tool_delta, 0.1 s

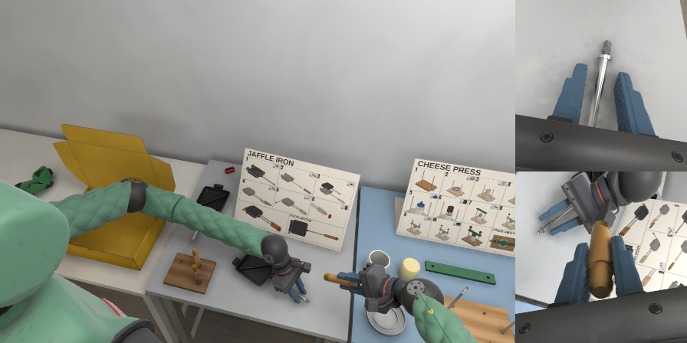R 225 882 445, -66 57 49, -30 -80 52, 20. L 131 1120 514, 42 85 -32, -60 0 -80, 28. Base. Camera 1136, 0 72 70, 100 1 0

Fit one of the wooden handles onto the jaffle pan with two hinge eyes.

R500500500500500500480 L500500500500500500472 B500500500
